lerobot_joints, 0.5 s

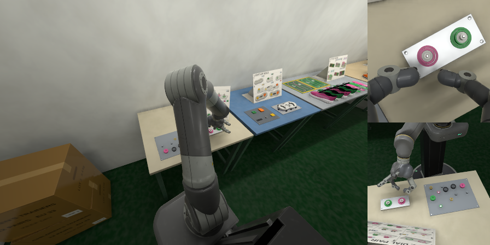R joints 7 31 -48 119 57 32 21, 460 -412 96, 32 -27 -91, -65 -76 0, 23, tips 0 -25 158, 30 122 159, 0 22 160, -30 122 159. Torso joints 724. Camera 10 115 777, 62 -37 -70, -51 -86 0
{"j1.pos": 7.0, "j2.pos": 31.1, "j3.pos": -47.8, "j4.pos": 118.9, "j5.pos": 56.9, "j6.pos": 31.6, "j7.pos": 20.6, "grip.pos": 15, "thumb_x.pos": 0.0, "thumb_y.pos": -24.5, "thumb_z.pos": 158.0, "index_x.pos": 30.3, "index_y.pos": 122.5, "index_z.pos": 159.0, "middle_x.pos": 0.0, "middle_y.pos": 21.8, "middle_z.pos": 160.3, "ring_x.pos": -30.3, "ring_y.pos": 122.4, "ring_z.pos": 159.1, "t1.pos": 723.7}

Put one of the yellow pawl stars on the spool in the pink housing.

{"j1.pos": 8.2, "j2.pos": 17.9, "j3.pos": -37.0, "j4.pos": 133.4, "j5.pos": 68.5, "j6.pos": 20.8, "j7.pos": 1.9, "grip.pos": 15, "thumb_x.pos": 0.0, "thumb_y.pos": -24.7, "thumb_z.pos": 158.1, "index_x.pos": 30.3, "index_y.pos": 125.0, "index_z.pos": 156.5, "middle_x.pos": 0.0, "middle_y.pos": 21.9, "middle_z.pos": 160.2, "ring_x.pos": -30.3, "ring_y.pos": 125.7, "ring_z.pos": 155.8, "t1.pos": 724.3}
